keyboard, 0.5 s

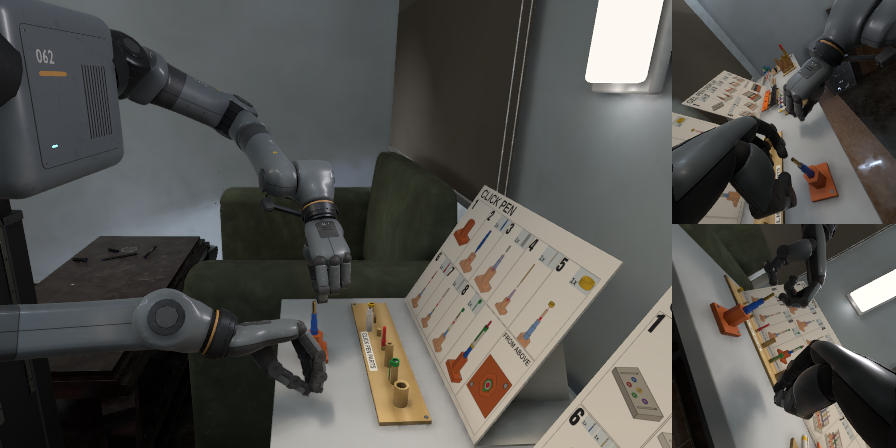R -31 414 557, 56 82 -14, 75 -42 52, 0, tips 16 41 123, 24 52 124, 6 50 124, -13 51 121. L -15 360 718, 2 100 -8, -34 8 94, 9, tips 17 -29 107, 26 -64 109, 6 -44 75, -13 -40 67. Base. Camera 466, 1 30 95, 100 -3 0

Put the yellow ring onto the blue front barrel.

L> d58 f27 w77 i2 q3 j1 x1
